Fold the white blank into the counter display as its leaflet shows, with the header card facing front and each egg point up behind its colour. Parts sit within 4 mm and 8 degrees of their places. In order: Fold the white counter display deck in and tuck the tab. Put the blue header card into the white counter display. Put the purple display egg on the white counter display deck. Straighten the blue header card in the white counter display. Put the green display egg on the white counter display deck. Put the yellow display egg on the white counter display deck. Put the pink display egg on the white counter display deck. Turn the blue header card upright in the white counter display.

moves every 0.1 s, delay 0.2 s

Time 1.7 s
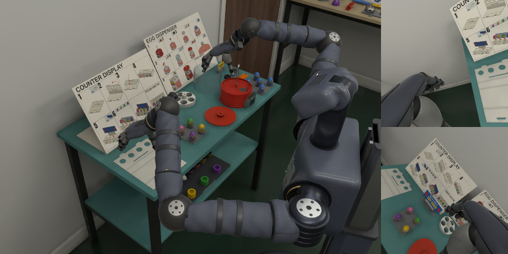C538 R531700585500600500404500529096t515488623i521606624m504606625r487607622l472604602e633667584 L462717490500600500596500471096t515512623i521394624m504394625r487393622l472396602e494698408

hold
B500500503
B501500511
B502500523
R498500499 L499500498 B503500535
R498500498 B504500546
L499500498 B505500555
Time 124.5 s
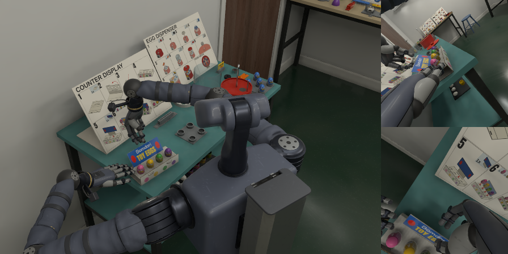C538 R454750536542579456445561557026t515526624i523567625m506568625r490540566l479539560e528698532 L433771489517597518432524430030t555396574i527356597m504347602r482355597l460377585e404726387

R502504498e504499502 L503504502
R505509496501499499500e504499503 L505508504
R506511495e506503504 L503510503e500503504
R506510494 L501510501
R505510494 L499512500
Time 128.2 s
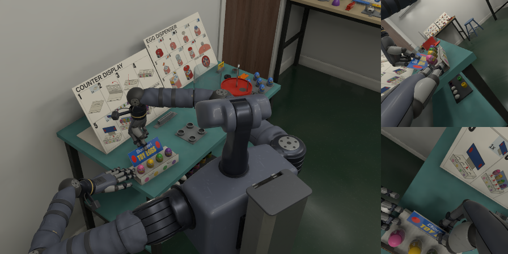C538 R458757533543578455446562557000t515538624i524551626m506551625r490540565l479539559e531701534 L435778491520595524433531432030t555396574i527358598m504344598r482357599l460377585e405730387

R500500500503500502500m499492496 Li498502502m500531525
R503497498507500507500r500500497l500500498 Lr502500500
R505495497510500510500t502520492r500500497l500500498 Li498501501
R505495496511500510500 Lm500532525
R504497495511499510500r500501497l500501498 Li498500500r502499499
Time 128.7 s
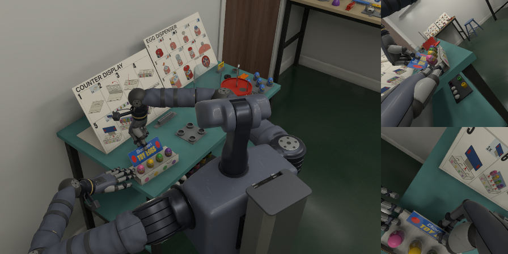C538 R458756532539582459443557560000t516538624i526550625m506551624r490540561l479540555e534700536 L435778491521595524433531432030t555396574i527358599m504344598r482357599l460377585e405730387

R504498495510499510500
R505498495510500510500e518491507 Li498500499m501531525r501498498
R505498495510500510500r499501499l500501499e517492506 Li498499499
R505499495510500510500 Lr501498498
R505500495510500510500 Lr501498497
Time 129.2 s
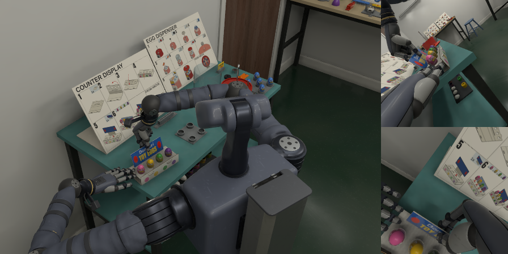C538 R461754530522595478434531569000t516538624i526550625m506551624r490541557l479540552e546696542 L435778491521595524433531432030t555396574i527358598m504344598r483357599l460377585e405730387

R505500495511500510500i495488495m499493496r500501499 Li499499499r501498497
R505500495511500510500
R504500496508500508500 Li499499498
Lr501498498
Lr501497497
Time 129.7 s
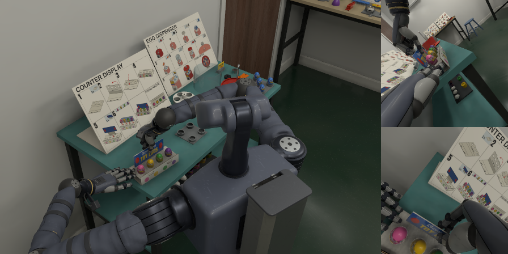C538 R463753527502600499431502572000t516538624i526549625m506551624r490542556l478541551e553695544 L434778491521595523433531432031t555396574i526358598m504344598r483356598l460377585e405730387

hold
Li500498498r500497497
Ri493488495m500493497r500501500 Lm500531526
R499501501500499500500
R499502500 Li500499499r500497496
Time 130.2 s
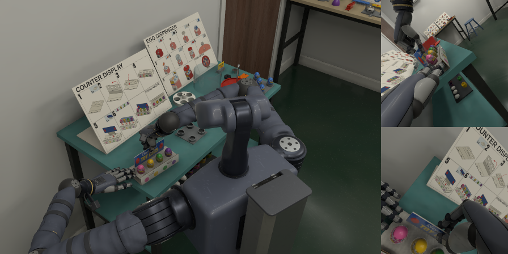C538 R464753527499600502431498572000t516538624i526549625m505550624r490542556l478541551e554695544 L434778491520595523434531432031t555396574i526357597m505343597r483356598l460377585e405730387

R499502500 Li500499499r499497496
hold
hold
R499501502498500499500t503521491i499488495m500494497 L500513498
R498500503496500498500 L500512498i501499499
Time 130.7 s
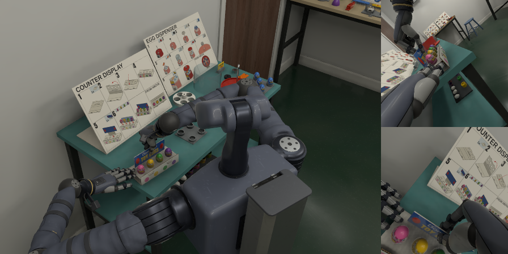C538 R464754527498600502431498572000t514538624i521550625m506550625r490543556l478541551e554696544 L434778490520595523433531432032t555396574i526357597m504343597r483355597l460377585e405730387

R497501503495500497500 L501509499
R497501503495500498500 L501505499
R499501502497500499500 L501501499i501498498m500532526r499497496
R500501502 L501498499i501497497
R500502501 L501497499i501496496m500530523r499500500
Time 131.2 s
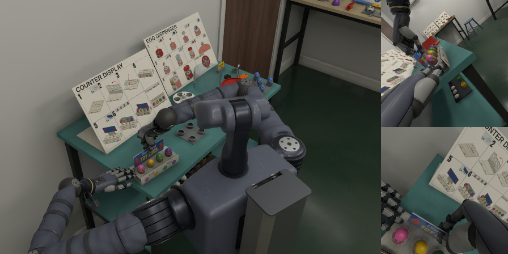C538 R463754527502600495431505572000t515538624i523549625m506550625r490543556l478541551e554696544 L435777491520595522433530432029t555396574i526360600m505346601r482354596l460377585e405729388

L500497498i501498497r500502502
L498497498i500499499r500502503
L498498498
L498497498m500519512
L497496497m500512508
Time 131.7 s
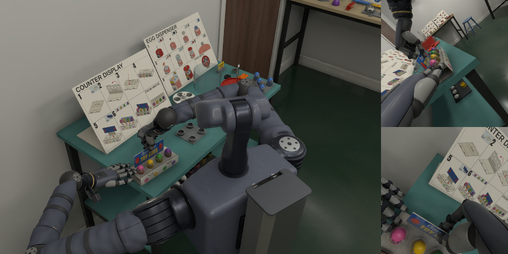C538 R463754527502600495431505572000t515538624i523549625m506550625r490543556l478541551e554696544 L435772491519596520432527431024t555396574i527355596m504358613r482354597l460377585e404727389

Ri498490496 L489495490m500508506
L483494484m500503503
L488495489m500487491
L496498496m500481484
Lm500483485
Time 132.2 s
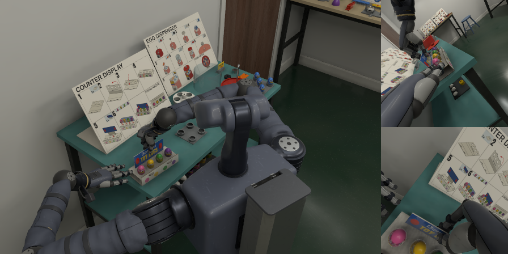C538 R463754528502600495431505572000t515538624i524548625m506550625r490543556l478541551e554696544 L431769486517597518432525431021t555396574i527355595m504367620r482355597l460377585e404724385

Lm500491490
hold
hold
R501500499501501501500
R502500497503502503500
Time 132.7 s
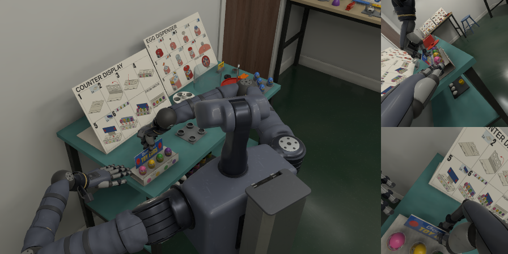C538 R463754528502600495431505572000t515538624i524548625m507550625r490543556l478541551e554696544 L430769486517597517432524431030t555396574i527355595m504347602r482355597l460377585e404724385

R502500497503502504500
R502500497503501503500e501496500
hold
hold
hold
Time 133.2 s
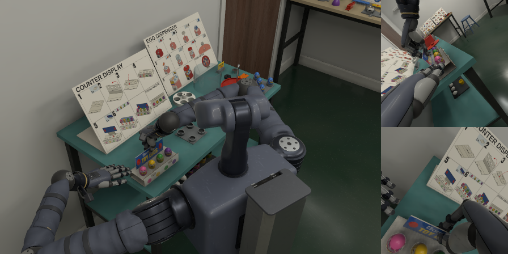C538 R464754527497600500432498574000t515538624i524548625m507551625r490543556l478541551e554696544 L430769486517597517432524431030t555396574i527355595m504347602r482355597l460377585e404724385

hold
R501500499500501500500t503517493i497493497m499495497
Rt501506498i499498499m500498499
Rt500499500i500501500m500501500
Rt500498500i500502501m500502500
Rt500498500i501505502m500504500
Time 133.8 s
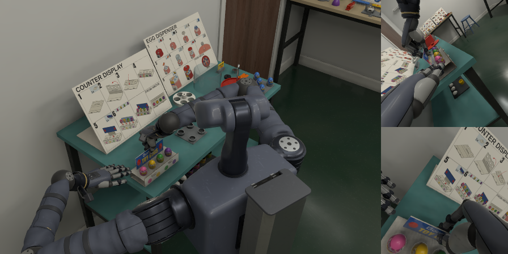C538 R464754526497600500433498574000t514536624i524548625m507551625r490543556l478541551e554695544 L430769486517597517432524431030t555396574i527355595m504347602r482355597l460377585e404724385

Rt500497500m500505500
Rt501490500i501517500m500511500r500498503l500499501
Rt501493500i500514500r500499503l500498505
Rt500498500i500512500r500498507l500499504
Rt500502500i499503499r500500504
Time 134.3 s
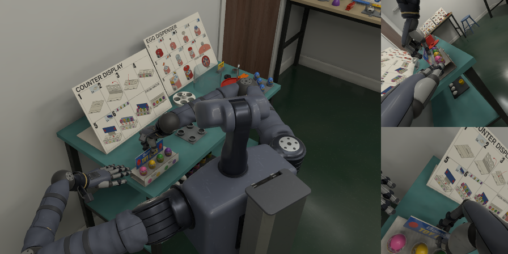C538 R464754526497600500433498574014t515529624i525558627m507560625r490542558l478541552e554695544 L430769486517597517432524431030t555396574i527355595m504347602r482355597l460377585e404724385

R501500500t500502500r500500504l501500502
R501499499r500500502
Rr500500502l500500502
Rr500500502l500500502
R500500500
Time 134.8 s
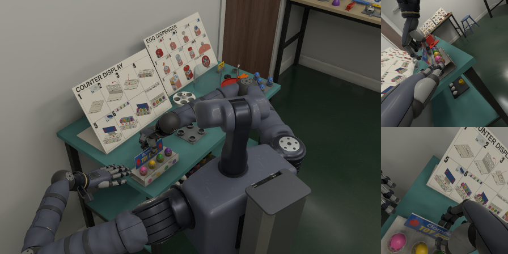C538 R464754526497600500433498574019t515529624i524564625m506564625r490541564l479540557e554695544 L430769486517597517432524431030t555396574i527355595m504347602r482355597l460377585e404724385

Rr500499501
R501500499r500499501l500500501
R503500498
R505500497
R504500497l501499501
R503500497
R502500498
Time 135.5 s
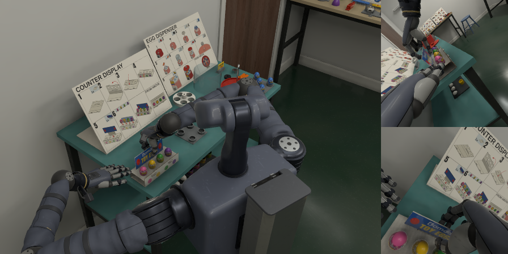C538 R465754525497600500433498574019t515529624i524564625m506564625r490540566l478540559e555695544 L430769486517597517432524431030t555396574i527355595m504347602r482355597l460377585e404724385

R502500499
R501500499
hold
hold
R498499502t500491500i500509500m500509500 L497498494499499501500
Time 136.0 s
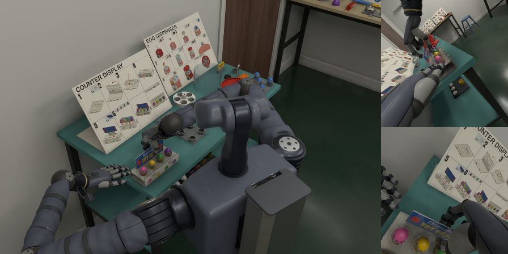C538 R466754524497600500433498574019t515529624i524564625m506564625r490540566l479539560e555695544 L430769486517597517432524431030t555396574i527355595m504347602r482355597l460377585e404724385

R497498503t500483500i500518500m500518500 L494496487
R497493503t500477500i500524500m500524500 L493494480499498501500
R497487502i500517500 L494494474498498502500
R498479501t500490500 L496494472498498502500
R500474500501499500500 L498494472498498502500
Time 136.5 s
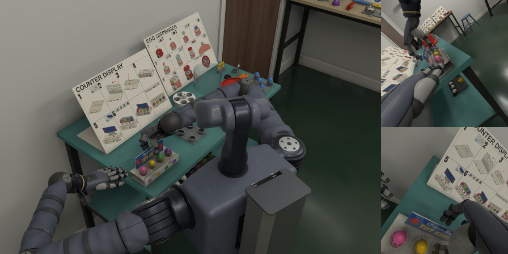C538 R465752526497600500433498574059t515511625i524585625m507584625r490540566l479539560e555694544 L428767479515598516433522429030t555396574i527355595m504347602r482355597l460377585e405718377

R503477501502494502500 L499494472498499502500
R507485503504489503500 L499494473498499501500
R513490506505487504500e528496505 L500495476498499501500
R518493508506485505500e536498505 L501496479498499501500
R520495509506484505500 L501498483498499501500
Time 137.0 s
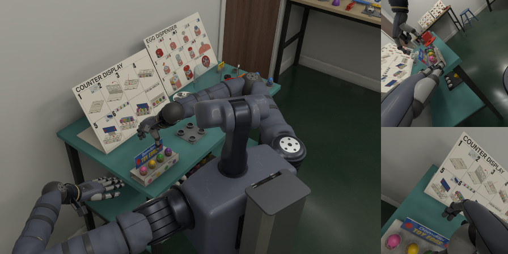C538 R466742526495600503427494568070t515504624i524589625m507589625r490540566l479539560e559690545 L427765465511598513435518426030t555396574i527355595m504347602r482355597l460377585e408706366

R521497510506484505500 L501498489498498501500
R521499510506484504500 L501499495499499501500
R522500510506484504500 L500500498
R521501509506485505500
R521501509506485505500
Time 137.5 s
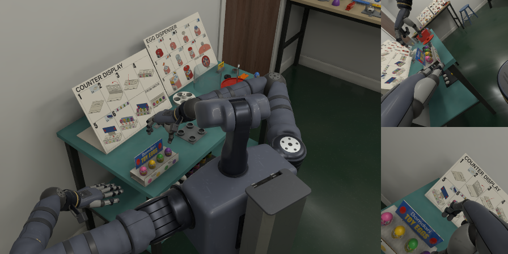C538 R476739532484598511412481543070t515504624i524589625m507590625r490540566l479539560e580691547 L427763458509599511436514424030t555396574i527355595m504347602r482355597l460377585e411698361

R521502510506484504500
R522503511505484504500e539501489
R522503510505484505500e534497487
R521503510506484505500e531497487
R519503509506486504500
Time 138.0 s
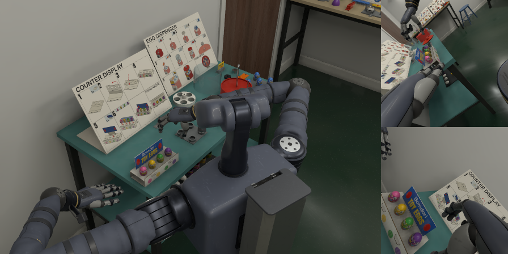C538 R487740537472595516405470512070t515504624i524589625m507590625r490540566l479539560e602694543 L427763458509599511436514424030t555396574i527355595m504347602r482355597l460377585e411697361

R516502508505487504500
R512502506505487504500
R508501505505488503500
R504501502503493502500
R501501500
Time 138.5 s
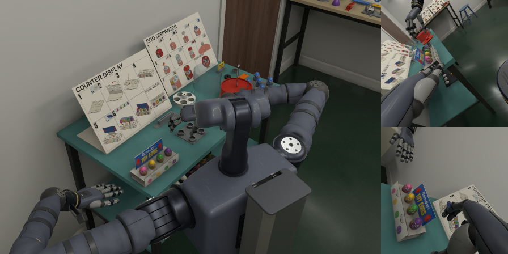C538 R496741542458590516410461482070t515504624i524589625m506590625r490540566l479539560e616693536 L427763458509599511436514424030t555396574i527355595m504347602r482355597l460377585e411697361

hold
hold
R495497497498505498500t500504500i500495500m500496500
R489495494496510495500t500512500i500488500m500488500
R482495490494513494500t500512500i500488500m500488500
